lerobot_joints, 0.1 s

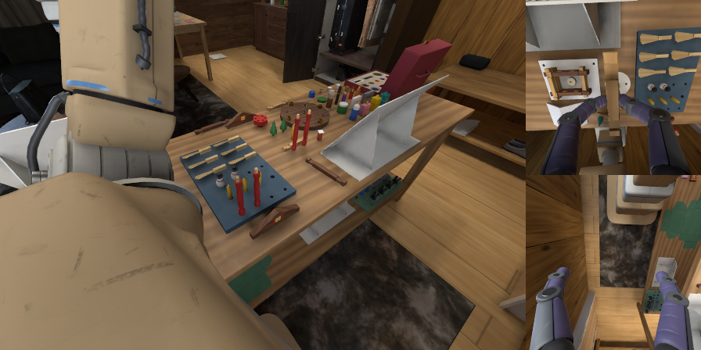R joints 147 15 -120 99 -71 50 77, 366 -176 305, 0 0 -100, 0 100 0, 126, tips 0 -74 146, 0 74 147. L joints 151 23 62 105 69 48 -62, 55 618 293, 0 -1 -100, 100 -1 0, 12, tips 0 14 145, 0 -15 146. Torso joints 440. Base. Head 55 45. Camera 70 70 537, 40 58 -71, 82 -57 0
{"right_j1.pos": 147.4, "right_j2.pos": 15.5, "right_j3.pos": -120.0, "right_j4.pos": 98.6, "right_j5.pos": -70.6, "right_j6.pos": 50.3, "right_j7.pos": 77.4, "right_grip.pos": 100, "right_thumb_x.pos": 0.0, "right_thumb_y.pos": -74.4, "right_thumb_z.pos": 146.1, "right_index_x.pos": 0.0, "right_index_y.pos": 73.6, "right_index_z.pos": 146.7, "left_j1.pos": 150.6, "left_j2.pos": 23.1, "left_j3.pos": 62.2, "left_j4.pos": 104.6, "left_j5.pos": 68.8, "left_j6.pos": 48.2, "left_j7.pos": -61.7, "left_grip.pos": 10, "left_thumb_x.pos": 0.0, "left_thumb_y.pos": 14.1, "left_thumb_z.pos": 145.4, "left_index_x.pos": 0.0, "left_index_y.pos": -14.5, "left_index_z.pos": 145.9, "t1.pos": 439.6, "forward.pos": 0.0, "left.pos": 0.0, "turn_left.pos": 0.0, "pan.pos": 55.1, "tilt.pos": 45.1}

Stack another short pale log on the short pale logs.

{"right_j1.pos": 147.3, "right_j2.pos": 15.3, "right_j3.pos": -120.3, "right_j4.pos": 98.2, "right_j5.pos": -70.5, "right_j6.pos": 50.3, "right_j7.pos": 77.1, "right_grip.pos": 100, "right_thumb_x.pos": 0.0, "right_thumb_y.pos": -74.4, "right_thumb_z.pos": 146.1, "right_index_x.pos": 0.0, "right_index_y.pos": 73.6, "right_index_z.pos": 146.7, "left_j1.pos": 150.4, "left_j2.pos": 23.0, "left_j3.pos": 62.5, "left_j4.pos": 104.5, "left_j5.pos": 68.8, "left_j6.pos": 48.2, "left_j7.pos": -61.4, "left_grip.pos": 0, "left_thumb_x.pos": 0.0, "left_thumb_y.pos": -0.9, "left_thumb_z.pos": 138.4, "left_index_x.pos": 0.0, "left_index_y.pos": 8.1, "left_index_z.pos": 135.3, "t1.pos": 439.6, "forward.pos": -46.8, "left.pos": 0.2, "turn_left.pos": 0.0, "pan.pos": 55.0, "tilt.pos": 45.0}
